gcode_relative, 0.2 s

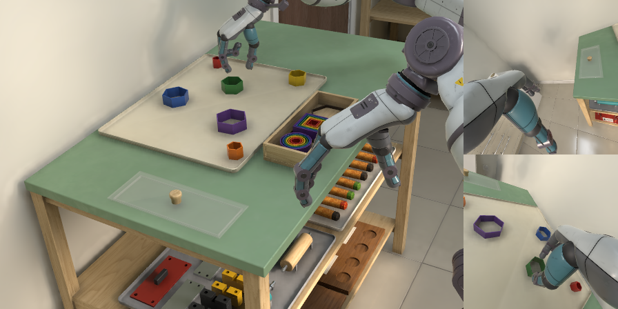R 824 -330 86, 0 1 -100, 91 42 0, 23, tips 22 28 154, 23 89 155, 8 54 93. L 468 442 257, 0 0 -100, -94 -35 0, 119, tips 22 14 152, 30 -130 154, 6 -130 154. Base. Camera 435 1254 843, 22 -81 -54, -97 -22 -6

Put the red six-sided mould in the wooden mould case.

T1 G91 G1 X26.2 Y-39.4 Z-2.2 A-0.2 B-0.4 C0.6 S23.3
